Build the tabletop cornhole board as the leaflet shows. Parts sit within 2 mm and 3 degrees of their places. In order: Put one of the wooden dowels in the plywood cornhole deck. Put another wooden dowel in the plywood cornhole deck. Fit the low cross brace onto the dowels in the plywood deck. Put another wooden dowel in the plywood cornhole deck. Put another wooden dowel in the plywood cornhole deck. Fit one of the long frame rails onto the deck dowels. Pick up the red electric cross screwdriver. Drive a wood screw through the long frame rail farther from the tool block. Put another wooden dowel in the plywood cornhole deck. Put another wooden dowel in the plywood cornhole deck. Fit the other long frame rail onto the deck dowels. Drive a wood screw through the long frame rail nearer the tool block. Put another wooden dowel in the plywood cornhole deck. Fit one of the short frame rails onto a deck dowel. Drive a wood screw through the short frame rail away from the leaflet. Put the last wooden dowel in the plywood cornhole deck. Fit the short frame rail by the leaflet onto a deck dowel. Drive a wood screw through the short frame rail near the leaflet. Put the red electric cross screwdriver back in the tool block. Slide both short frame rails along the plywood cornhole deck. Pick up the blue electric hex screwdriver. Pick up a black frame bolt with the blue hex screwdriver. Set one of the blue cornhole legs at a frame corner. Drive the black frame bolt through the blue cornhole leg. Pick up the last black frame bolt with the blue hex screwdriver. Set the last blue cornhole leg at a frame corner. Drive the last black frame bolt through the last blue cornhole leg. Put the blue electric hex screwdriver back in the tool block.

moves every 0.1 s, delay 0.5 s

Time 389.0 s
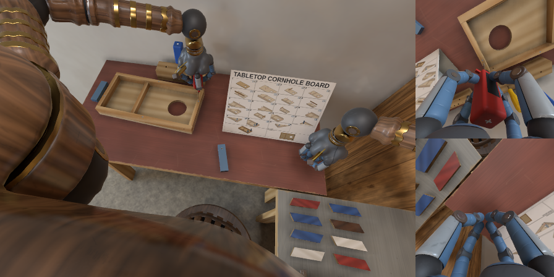C563 R605690320500600500513500599012t500485679i515500678m500516679r484500679e666575249 L489664404499599513401501490035t500527676i524494674m496472675r470506676e393563366

L464498529500514500500i472503482m502529483r530496483
L472499536500514500500
L478498542501515500500
Re500501502 L481498545501515500500i472503482m501529483r529497483e511506510
L482498546501514500500e514508513
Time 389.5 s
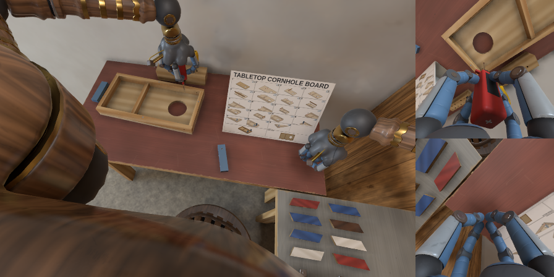C563 R605691321500600500513500599012t500485679i515500678m500516679r484500679e667576249 L466660413503599513401501515035t500527676i523493674m494472675r470507676e377560355

L483497546501514500500e517509515
L483497545501514500500e521510517
L484498543501514500500e522512516
L486500539502513500500e522513515
L491507526502508500500e519514513
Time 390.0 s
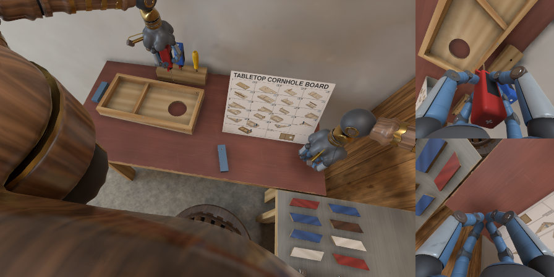C563 R605691321500600500513500599012t500485679i515500678m500516679r484500679e667575249 L454660434507599511408502540035t500527676i523493674m493472675r470508676e378562356

L496511512t501480488i474503482r530497483e514513510
L499506503e508507505
L500500499501500501500e506502504
hold
hold
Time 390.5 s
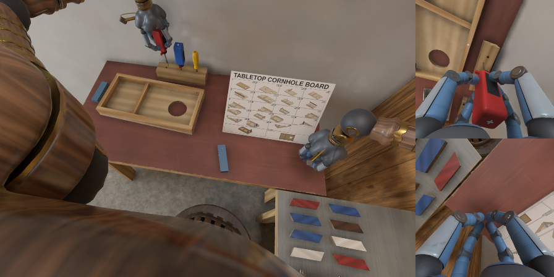C563 R605691320500600500513500599012t500485679i515500678m500516679r484500679e667575249 L445661458511599508422504562035t500527676i522492674m492472675r470509676e388569363

hold
L500498498
hold
hold
hold
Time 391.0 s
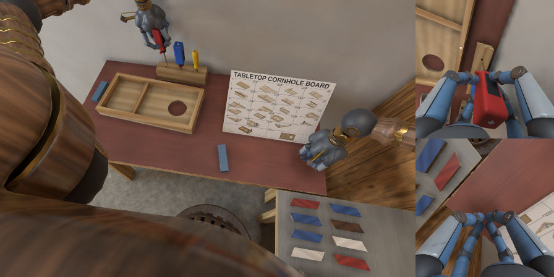C563 R605690320500600500513500599012t500485679i515500678m500516679r484500679e667575249 L444663460511599509422503563035t500526675i521491673m491472675r469509676e389570364

hold
hold
L502497498
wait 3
L499498498500501502500
L499499497500501504500
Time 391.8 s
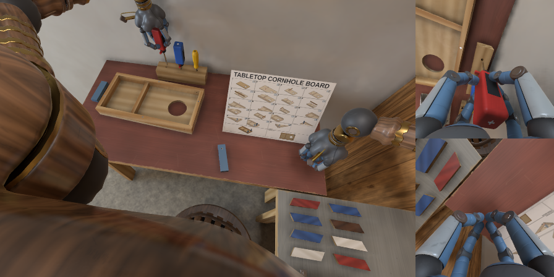C563 R605690320500600500513500599012t500485679i515500678m500516679r484500679e667575249 L444663460511599509422503563035t500526675i521491673m491472675r469509676e389570363

L500499497500501503500
hold
hold
L501500498
L501503498
L501504499
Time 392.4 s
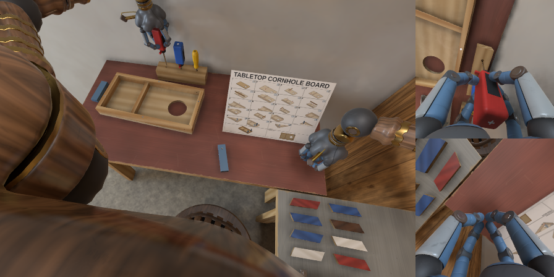C563 R605690320500600500513500599012t500485679i515500678m500516679r484500679e667575249 L444664460507599509423500564035t500526675i521491673m491472675r469509676e390569364

L501503499
L501503498
L501503498t501480488m503528484r530496483
hold
hold
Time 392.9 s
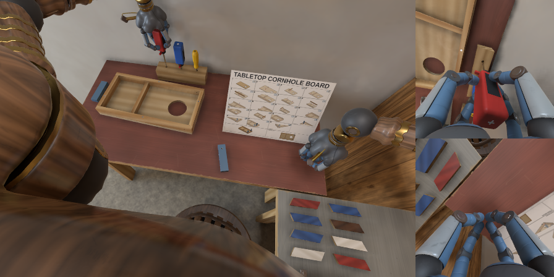C563 R605690320500600500513500599012t500485679i515500678m500516679r484500679e667575249 L444665460507599509423500564035t500526675i521491673m491472675r469509676e390570364

hold
L500509498
L500520498e510512506
L501524498
L501520499
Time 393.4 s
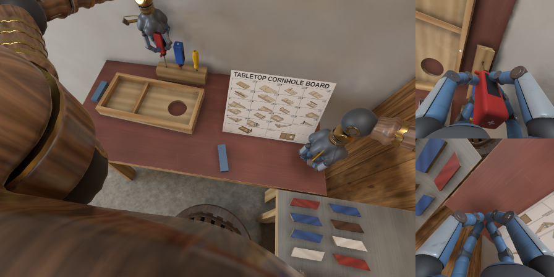C563 R605690320500600500513500599012t500485679i515500678m500516679r484500679e667575249 L444668460507599509423500564035t500526675i521491673m490472675r469509676e390571364

L500515498
L500508498
L501502498
L501499498
hold
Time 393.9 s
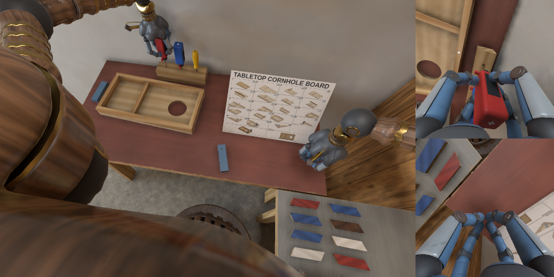C563 R605691320500600500513500599012t500485679i515500678m500516679r484500679e667575249 L444677460507599508423500564035t500526675i521491673m490472675r469509676e393577365

hold
Lt500489495i487503493m502515493r516498493
Lt500501500i499500500m500501500r501500500
Li501500500m500499500r499500500
Lt500501500i501500500m500499500
